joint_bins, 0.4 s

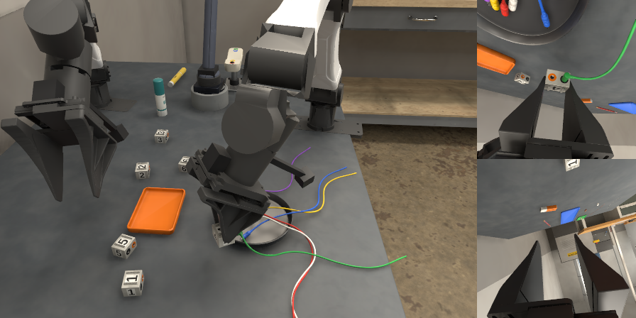R joints 31 32 72 23 101 16, 567 -15 148, 77 24 -59, -22 97 11, 48. L joints 10 29 83 42 65 -40, 516 172 65, 31 -49 -82, 83 55 -2, 29. Camera 897 274 464, -80 -17 -57, -21 98 -1

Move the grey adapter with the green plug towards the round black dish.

128 128 128 128 128 128 162 153 109 176 91 141 151 65
